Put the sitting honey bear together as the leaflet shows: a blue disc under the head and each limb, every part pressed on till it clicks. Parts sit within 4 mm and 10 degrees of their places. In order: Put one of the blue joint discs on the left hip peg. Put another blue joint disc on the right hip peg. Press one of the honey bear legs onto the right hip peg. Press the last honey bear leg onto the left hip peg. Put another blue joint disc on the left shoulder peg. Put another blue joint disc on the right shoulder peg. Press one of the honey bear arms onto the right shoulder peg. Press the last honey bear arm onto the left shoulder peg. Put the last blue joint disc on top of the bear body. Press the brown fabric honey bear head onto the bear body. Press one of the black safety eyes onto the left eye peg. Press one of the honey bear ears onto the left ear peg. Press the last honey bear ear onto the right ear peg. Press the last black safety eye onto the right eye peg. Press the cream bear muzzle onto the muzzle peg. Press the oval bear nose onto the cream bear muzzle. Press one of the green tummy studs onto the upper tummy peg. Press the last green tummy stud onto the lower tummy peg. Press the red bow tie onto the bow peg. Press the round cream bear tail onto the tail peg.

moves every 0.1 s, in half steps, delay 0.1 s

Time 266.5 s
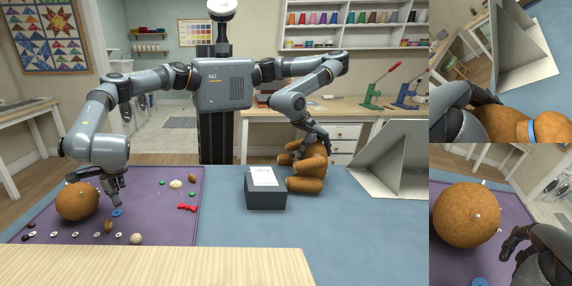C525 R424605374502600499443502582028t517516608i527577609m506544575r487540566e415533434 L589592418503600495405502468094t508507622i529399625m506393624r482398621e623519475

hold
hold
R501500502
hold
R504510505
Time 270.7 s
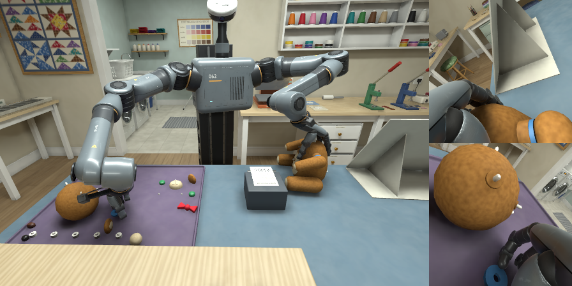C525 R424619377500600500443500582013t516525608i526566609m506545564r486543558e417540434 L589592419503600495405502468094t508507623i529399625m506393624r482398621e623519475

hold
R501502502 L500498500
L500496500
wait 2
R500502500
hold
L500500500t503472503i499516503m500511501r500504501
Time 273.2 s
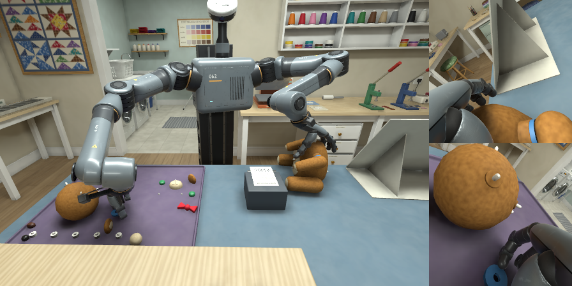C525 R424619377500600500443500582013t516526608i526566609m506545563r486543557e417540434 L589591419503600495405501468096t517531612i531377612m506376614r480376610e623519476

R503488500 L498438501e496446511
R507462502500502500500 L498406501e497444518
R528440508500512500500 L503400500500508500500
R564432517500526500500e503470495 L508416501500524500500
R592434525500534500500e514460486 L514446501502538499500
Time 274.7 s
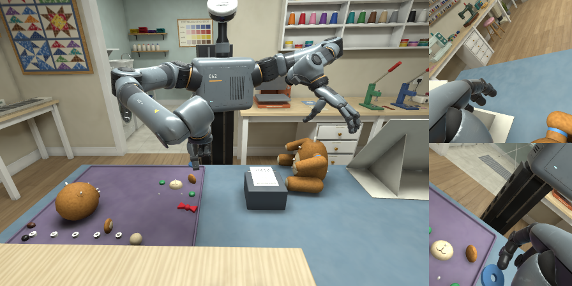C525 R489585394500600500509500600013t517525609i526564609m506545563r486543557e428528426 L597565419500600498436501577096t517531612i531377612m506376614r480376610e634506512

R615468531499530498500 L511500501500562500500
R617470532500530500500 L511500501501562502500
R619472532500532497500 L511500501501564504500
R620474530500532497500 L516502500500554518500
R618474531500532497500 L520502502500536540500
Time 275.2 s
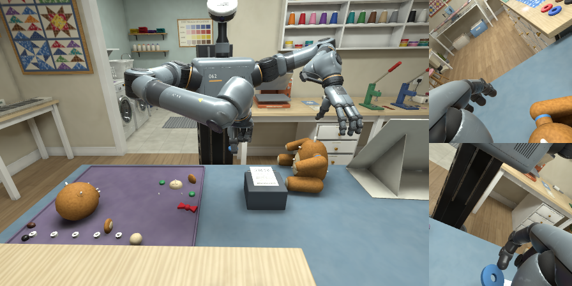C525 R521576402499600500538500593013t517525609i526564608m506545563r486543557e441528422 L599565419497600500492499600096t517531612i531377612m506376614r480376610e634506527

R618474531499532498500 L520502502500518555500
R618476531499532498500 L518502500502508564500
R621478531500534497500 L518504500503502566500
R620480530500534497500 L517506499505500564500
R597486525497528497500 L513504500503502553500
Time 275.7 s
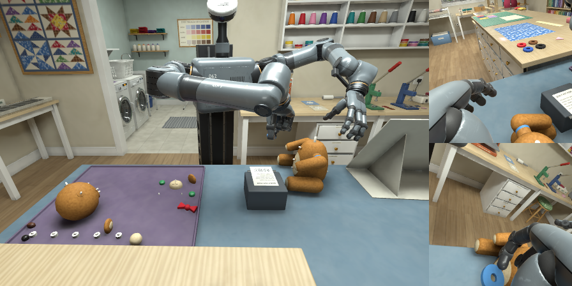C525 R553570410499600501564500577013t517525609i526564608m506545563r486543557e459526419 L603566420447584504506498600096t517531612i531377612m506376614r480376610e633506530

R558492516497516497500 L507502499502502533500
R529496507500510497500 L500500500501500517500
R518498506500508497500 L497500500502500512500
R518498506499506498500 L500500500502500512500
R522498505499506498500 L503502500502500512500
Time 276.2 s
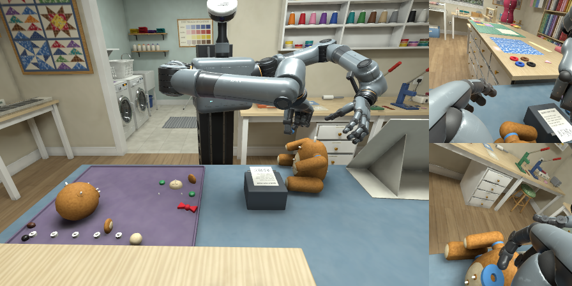C525 R566568413500600501574499568013t517525609i526564608m506545563r486543557e468524420 L603566420427568506507498600096t517531612i531377612m506376614r480376610e634507525

R524498506499506498500t503512495i499489496 L504504499501500510500
R521498506500506500500 L502502499501500510500e505516496
R520498504500506500500 L500500500501500510500e507526502
R520498504499506498500 L498504501502502512500e508534501
R521498506499506498500 L500502500500502513500e508538501
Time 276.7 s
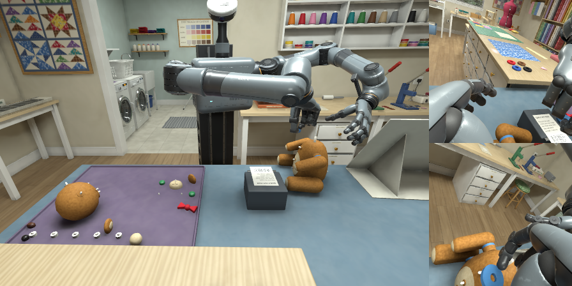C525 R572567415500600500577499563013t517525609i526564609m506545563r486543557e472524421 L604566419421561507508498600096t517531612i531377612m506376614r480376610e635511524

R529500509500510500500 L504502502501500517500e508546506
R554500514500520500500 L507504502502500530500e511570501
R578502521500528500500 L507508502502502543500e512598498
R576510522500526500500 L508510501503502553500e504612499
R558522516499522498500 L508512501502500558500e493624498
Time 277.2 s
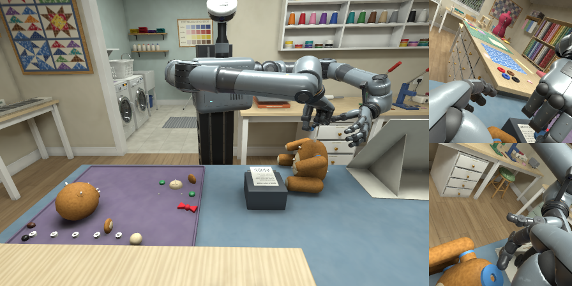C525 R586568418500600501587500550013t518525609i526564610m506545563r486543557e481522423 L604567420407536509509499600096t517531612i531377612m506376614r480376610e638528524

R533520508499516498500 L503512500503500553500e486610496
R510508502 L498510501502502540500e485578495
L496506501502502524500e489546496
L497502500501500510500
hold
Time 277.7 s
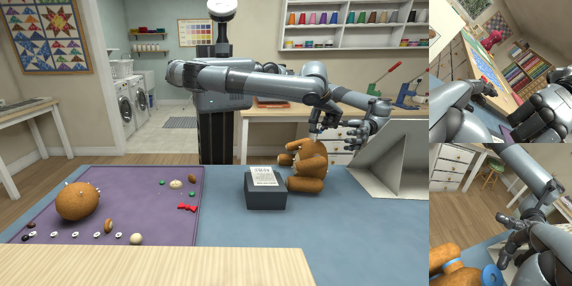C525 R592571420500600500591500541013t518525609i526564610m506545563r486543557e487523425 L605568420401500510510500599096t517531612i531377612m506376614r480376610e635552524

hold
hold
hold
R498500501 L497500500
L496498498
R498498501 L497498500
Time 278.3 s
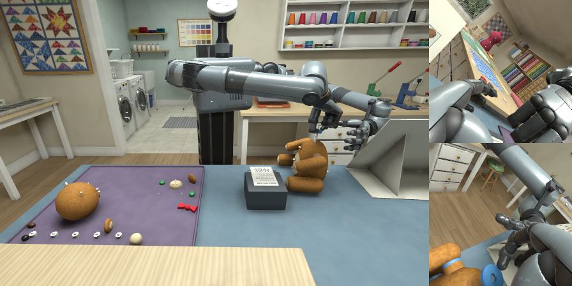C525 R592571420500600500591500541013t518525609i526564610m506545563r486543557e486523425 L605568420401500510510500599096t517531612i531377612m506376614r480376610e635553524

hold
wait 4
R497502500
R497502500499500498500
hold
hold
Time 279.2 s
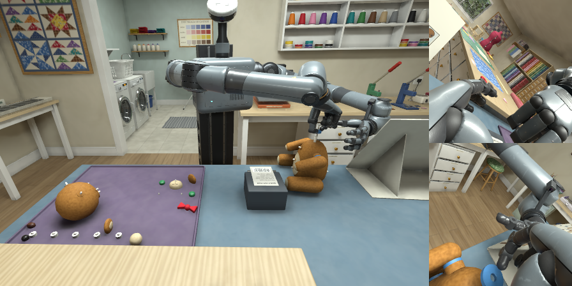C525 R592571420501600500591499541013t518525609i526564610m506545563r486543557e485523424 L605568420401500510510500599096t517531612i531377612m506376614r480376610e635553524

R498500501500500497500
hold
R497500500499500498500
hold
R497502500
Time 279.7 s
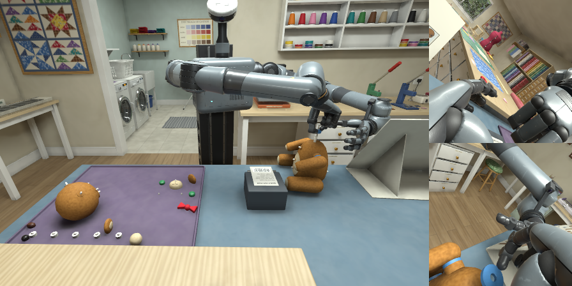C525 R591571420503600499591498541013t518526609i526564610m506545563r486543557e484523424 L605568420401500510510500599096t517531612i531377612m506376614r480376610e635553524

R499502498499500498500
hold
R497500500
R497500500499500498500
hold
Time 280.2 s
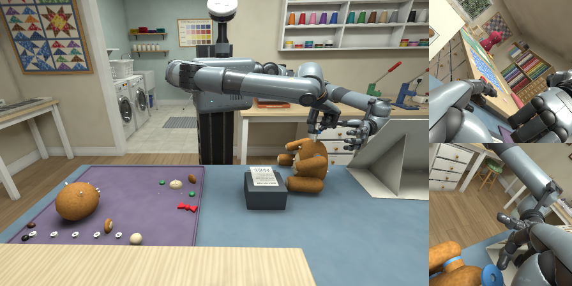C525 R591571420503600498591498541013t518526609i526564610m506545563r486543557e484523424 L605568420401500510510500599096t517531612i531377612m506376614r480376610e635553524

R498500501
R498500501499500498500
hold
R497500500
R497502500500500497500
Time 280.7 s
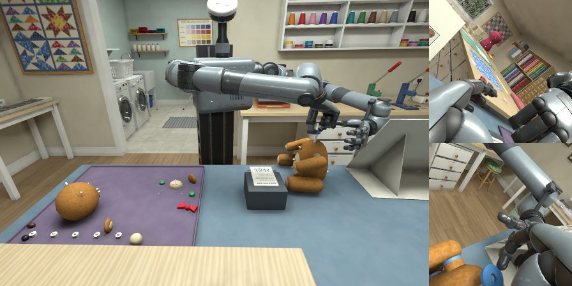C525 R591572420505600497591497541013t518526609i526564610m506545563r486543557e482523423 L605568420401500510510500599096t517531612i531377612m506376614r480376610e635553524

hold
R499500498499500498500
hold
hold
R498500501499500498500
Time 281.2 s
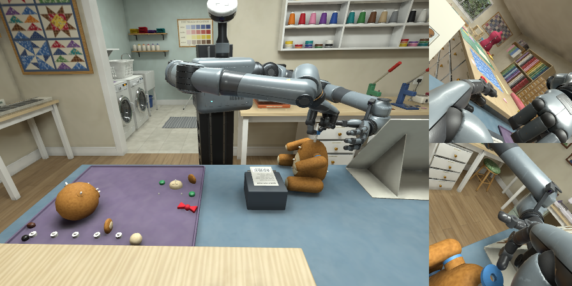C525 R591572419506600496591496541013t518526609i526564610m506545563r486543557e481523423 L605568420401500510510500599096t517531612i531377612m506376614r480376610e635553524

R497500500
hold
R498500501499500498500
R498502501
hold
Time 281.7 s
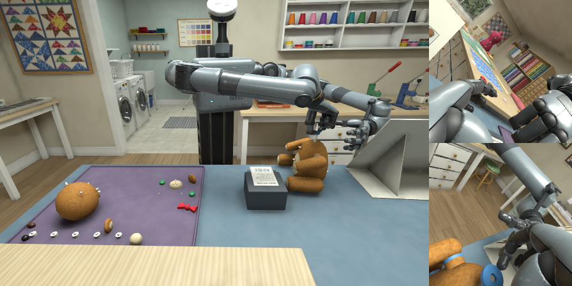C525 R590572419507600496591495541013t518526609i526564610m506545563r486543557e480523422 L605568420401500510510500599096t517531612i531377612m506376614r480376610e635553524

R499500498499500498500
R499500498
hold
R497500500499500498500
hold
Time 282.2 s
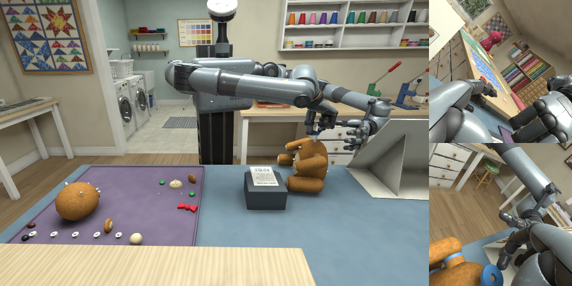C525 R590572419508600495591495541013t518526609i526564610m506545563r486543557e480524422 L605568420401500510510500599096t517531612i531377612m506376614r480376610e635553524

R500502500
R500504500
R500506500
R502506499
R503504500500502497500
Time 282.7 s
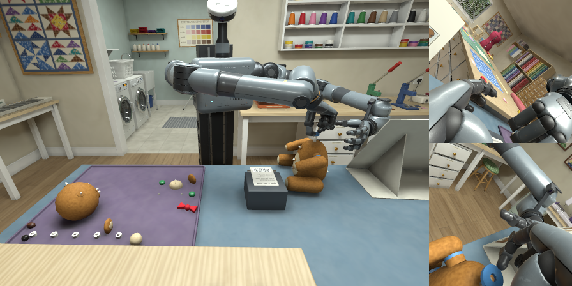C525 R590573419509599494591495541013t518526609i526564610m506545563r486543557e479524422 L605568420401500510510500599096t517531612i531377612m506376614r480376610e635553524

R503504500
R502504499500500500500
R500504500
R501504502
R501506502
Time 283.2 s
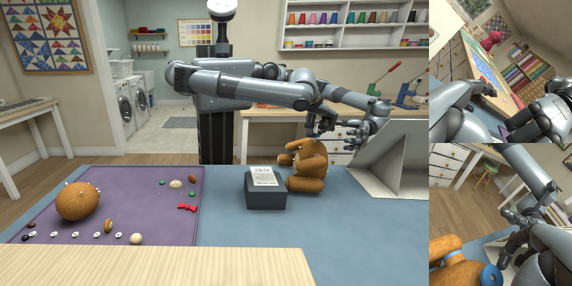C525 R591574419509599494591494541013t518526609i526564610m506545563r486543557e480525422 L605568420401500510510500599096t517531612i531377612m506376614r480376610e635553524

R500506500
R497508500
R497512500
R500500500
hold
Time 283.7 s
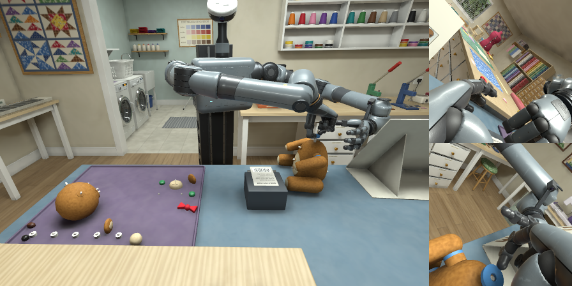C525 R591575419510599494591493541013t517526608i526565609m506545563r486543557e480525422 L604568420401500510510500599096t517531612i531377612m506376614r480376610e635553524

hold
hold
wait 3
R497500500
hold
hold
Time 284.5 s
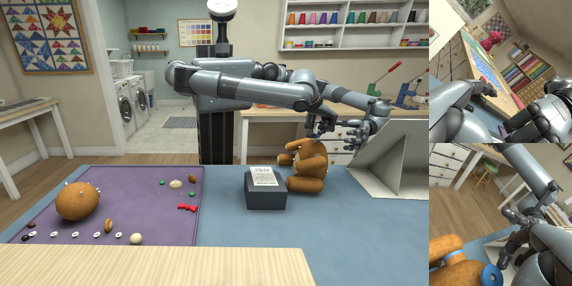C525 R591575419509599494591494541013t517526608i526565610m506545563r486543557e480525422 L605568420401500510510500599096t517531612i531377612m506376614r480376610e635553524

hold
R498504501500498500500
R498508501
R500512500
R500500500
hold
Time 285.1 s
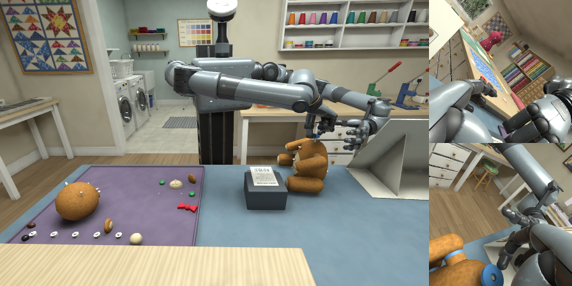C525 R591575419510599494591493541013t517526608i526565609m506545563r486543557e480526422 L604568420401500510510500599096t517531612i531377612m506376614r480376610e635553524

hold
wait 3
R500502500
R500504500
R498506501
hold
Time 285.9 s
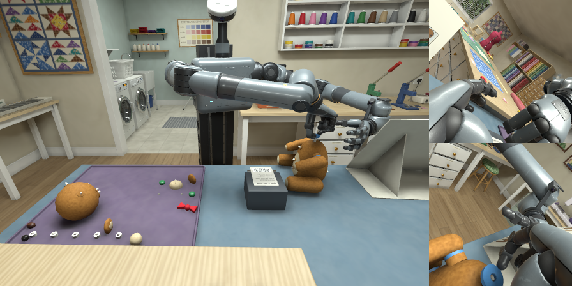C525 R590575419510599494591494542013t518526608i526565610m506545563r486543557e480525422 L604568420401500510510500599096t517531612i531377612m506376614r480376610e635553524

R500508500
R500508500498500501500
R498506501
R500504500
R500504497500500500500
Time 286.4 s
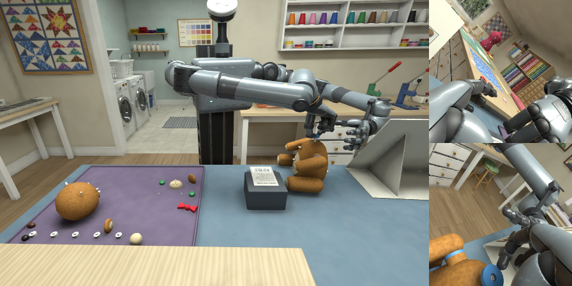C525 R590575419509599494591494541013t517526608i526565609m506545563r486543557e480525422 L604568420401500510510500599096t517531612i531377612m506376614r480376610e635553524

R499502498
R497502500
R497502500
R498500501
hold
R497502503
R498504501
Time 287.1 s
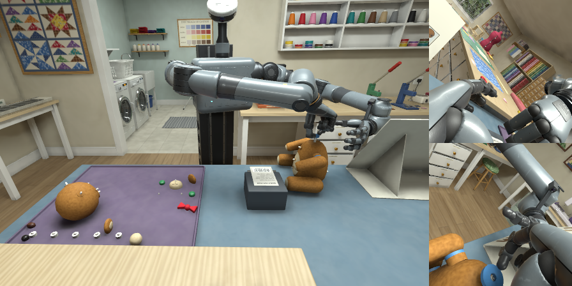C525 R590575419509599494591494541013t518526608i526565610m506545563r486543557e479525422 L605568420401500510510500599096t517531612i531377612m506376614r480376610e635553524

R498506501
R500508500
R501508502
R501506502
R504504499
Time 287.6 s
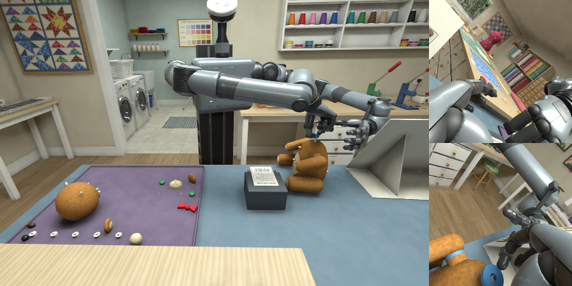C525 R590575419510599494591494541013t517526608i526565609m506545563r486543557e479525422 L604568420401500510510500599096t517531612i531377612m506376614r480376610e635553524

R506504500
R506502500
R503500497
R503502497
R500500497
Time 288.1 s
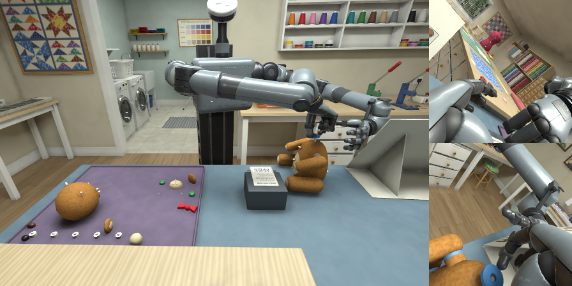C525 R591575419509599494591494541013t518526608i526565610m506545563r486543557e480525422 L605568420401500510510500599096t517531612i531377612m506376614r480376610e635553524

R497498497
R497500500
R500504503
R501508502t501511495i499489494
R500510500
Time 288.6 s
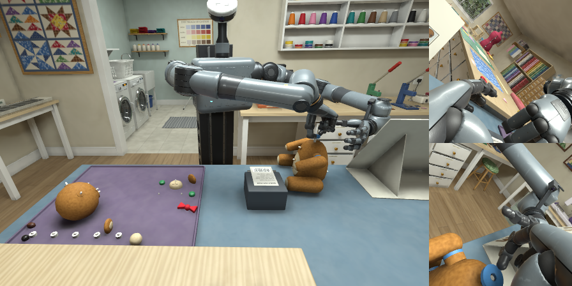C525 R591575419510599494591494541013t517526608i526565610m506545563r486543557e480525422 L605568420401500510510500599096t517531612i531377612m506376614r480376610e635553524

hold
R500502500
R500504500
R500508500
R500508500
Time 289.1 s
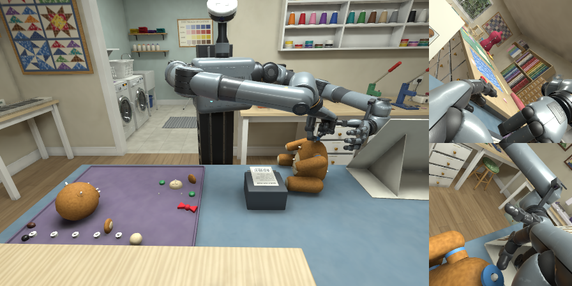C525 R591577419509599494591494542012t516526608i526565610m506545563r486543557e480526422 L605568420401500510510500599096t517531612i531377612m506376614r480376610e635553524

R500506500
R500506500
R500508500
R498508501
R497508500
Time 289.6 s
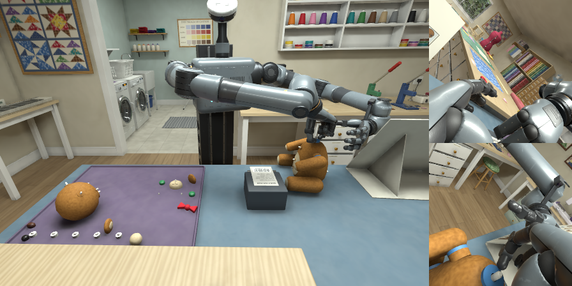C525 R591579419509599494591494542012t516526608i526565610m506545563r486543557e480527422 L605568420401500510510500599096t517531612i531377612m506376614r480376610e635553524

R499506498
R500508500
R500508500t503511495
R500510500
hold
R500512500501500502500
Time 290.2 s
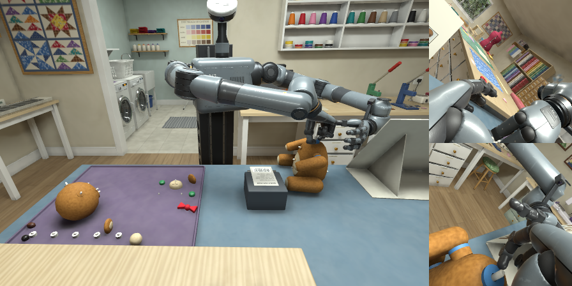C525 R591580419510599494591494541013t516526608i526565609m506545563r486543557e480528422 L604568420401500510510500599096t517531612i531377612m506376614r480376610e635553524

R500510500
R500510500501498502500
R500508500
R500508500501500502500
hold
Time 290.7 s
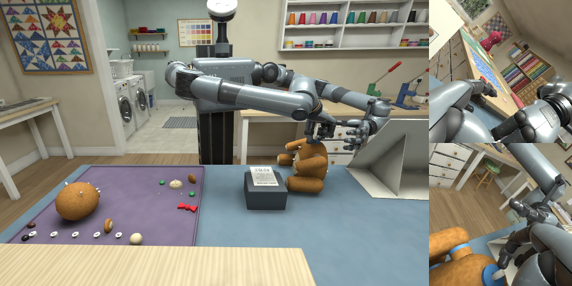C525 R591580419509599495591494542013t516526608i526565609m506545563r486543557e481528422 L604568420401500510510500599096t517531612i531377612m506376614r480376610e635553524

R500500500500500500500
hold
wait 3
Rt502506498i500494498
Rt501500500i500499500
Rt500499500i500501500
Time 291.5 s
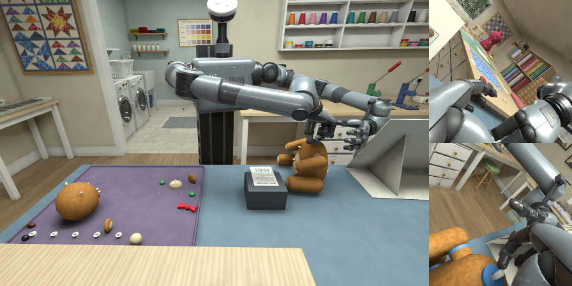C525 R591580419509599495591494542013t517526608i526565609m506545563r486543557e481528422 L605568420401500510510500599096t517531612i531377612m506376614r480376610e635553524

Rt500498500i500502500
Rt499497500i500503500
Rt500496500i501504500
Rt500493501i501507500m500499504r500499504
Rt501494500m500498507r500498506
